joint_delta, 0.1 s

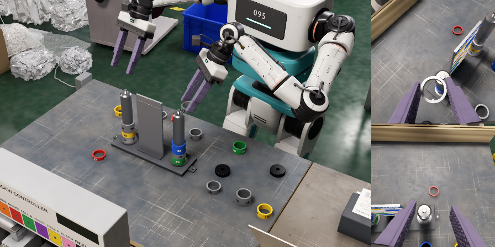R joints 74 48 -49 112 65 -103 -132, 538 -244 309, 50 2 -87, 4 -100 0, 62. L joints 71 20 -58 112 57 -100 -134, 492 10 266, 43 -24 -87, -50 -87 -1, 45. Torso joints 395. Base. Camera 1425 889 1187, -57 -54 -62, -69 72 1

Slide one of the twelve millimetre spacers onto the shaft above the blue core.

R570466470366530495413500 L497465479459474528493494 T503 B500500500
